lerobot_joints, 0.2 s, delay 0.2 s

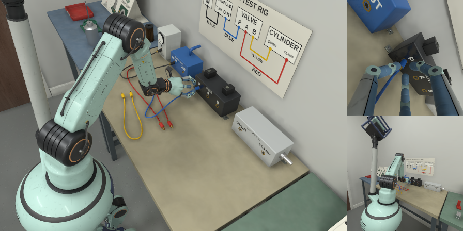R joints -33 41 115 34 -52 46, 568 266 68, 90 9 -42, 29 -85 44, 23, tips 0 -20 146, 17 10 146, -17 10 146. Torso joints 280. Base. Camera 45 -589 924, 31 61 -73, 90 -43 2
{"j1.pos": -33.1, "j2.pos": 40.9, "j3.pos": 115.4, "j4.pos": 34.5, "j5.pos": -52.4, "j6.pos": 46.2, "grip.pos": 17, "thumb_x.pos": 0.0, "thumb_y.pos": -19.7, "thumb_z.pos": 146.3, "index_x.pos": 16.8, "index_y.pos": 10.0, "index_z.pos": 146.2, "middle_x.pos": -17.2, "middle_y.pos": 10.2, "middle_z.pos": 146.3, "t1.pos": 280.0, "forward.pos": 0.0, "left.pos": 0.0, "turn_left.pos": 0.0}

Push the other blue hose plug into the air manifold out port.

{"j1.pos": -34.6, "j2.pos": 33.2, "j3.pos": 122.6, "j4.pos": 29.6, "j5.pos": -49.5, "j6.pos": 47.0, "grip.pos": 21, "thumb_x.pos": 0.0, "thumb_y.pos": -22.8, "thumb_z.pos": 146.2, "index_x.pos": 19.9, "index_y.pos": 11.5, "index_z.pos": 146.0, "middle_x.pos": -19.5, "middle_y.pos": 11.8, "middle_z.pos": 146.2, "t1.pos": 280.0, "forward.pos": 0.0, "left.pos": 0.0, "turn_left.pos": 0.0}
